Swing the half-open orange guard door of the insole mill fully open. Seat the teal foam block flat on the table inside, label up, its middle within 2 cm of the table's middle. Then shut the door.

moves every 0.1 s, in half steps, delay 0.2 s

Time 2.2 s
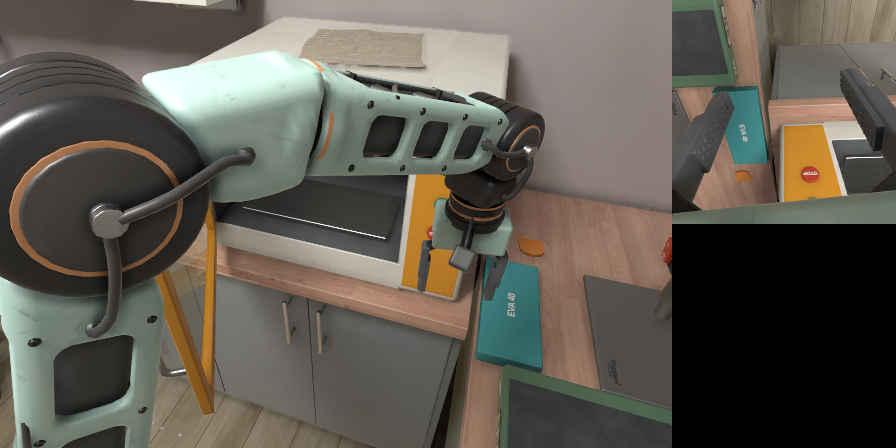C538 R543612348500600500402500519080e468530296

hold
R494498504
R486498514496498504500
R468498530492496506500
R447498549488494510500
R427494569486490512500
R409490583486488514500
R399488591486486514500
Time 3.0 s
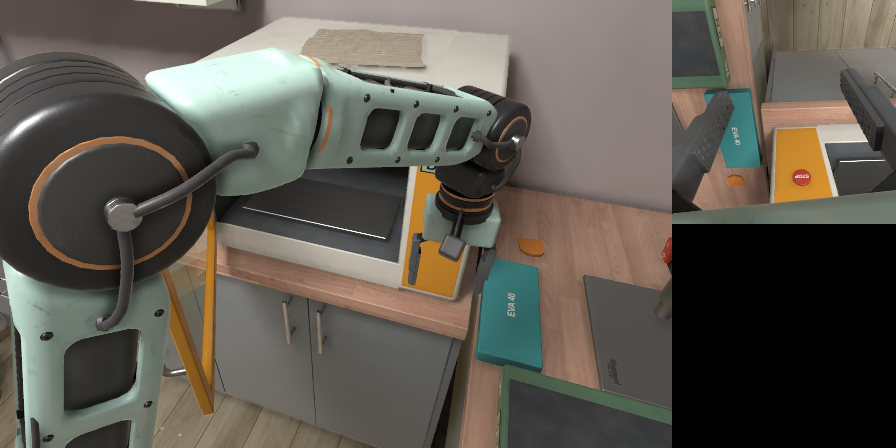C538 R539612353497600496401498517080e468531298

R393486593488486512460
R391484593492486510460
R389482591496486506460
R389480589498486504500
R389478587500486502460
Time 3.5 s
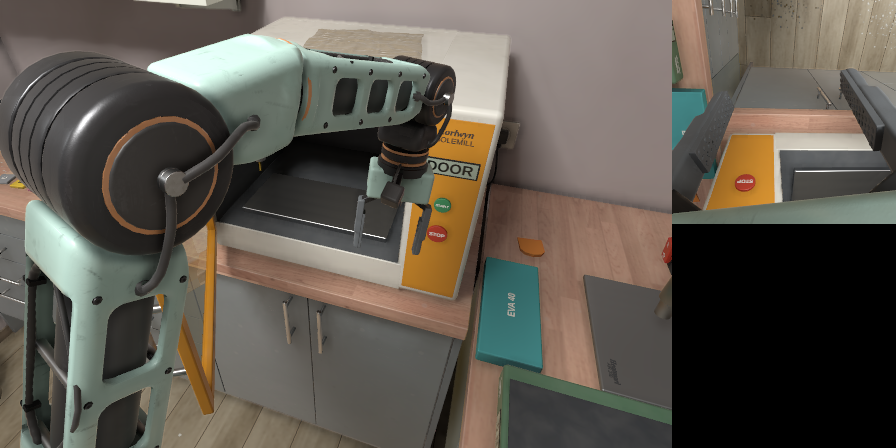C538 R519609371489598486401490508080e468533307

R387476585502486500460
R385474583506486498461
R385472579508486496500
R383472575510484494500
R381474573510484494500
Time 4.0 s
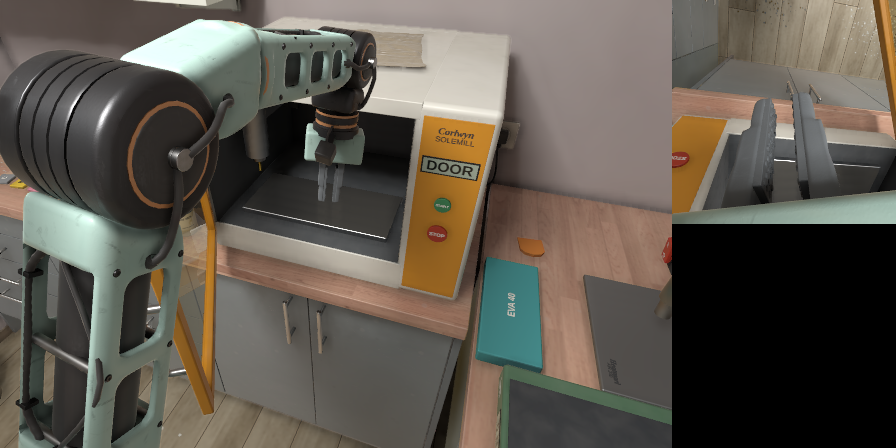C538 R493604391490598486401490497000e462534314

R377474569512484494500
R375472565512484492500
R373472559514484492500
R371474549514486494500
R368476538512486496500
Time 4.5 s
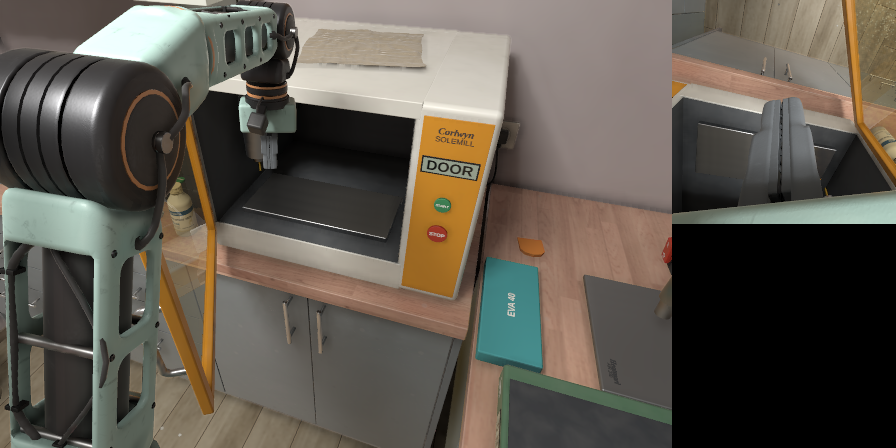C538 R468598406497600492401496485000e455535318

R372480525510486496500
R376484513506488498500
R384490499504492500500
R394494489
R400496481
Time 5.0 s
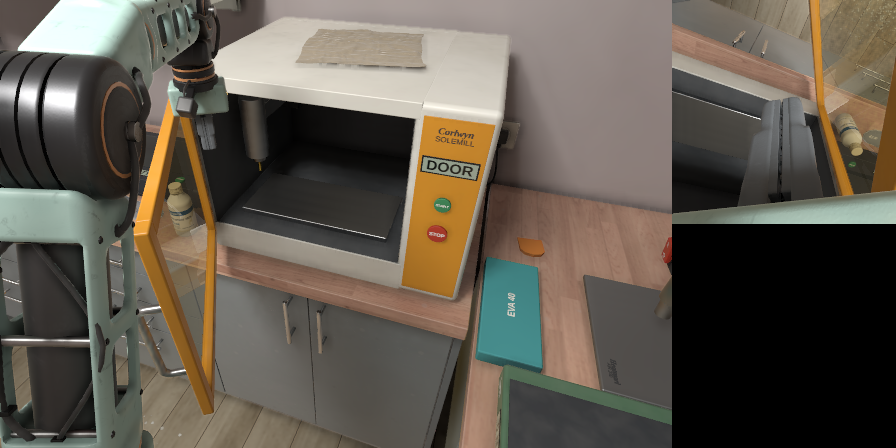C538 R443595413500600499403500475000e449535319

R400498479
R394498483
R390500487
R390500493
R390500499
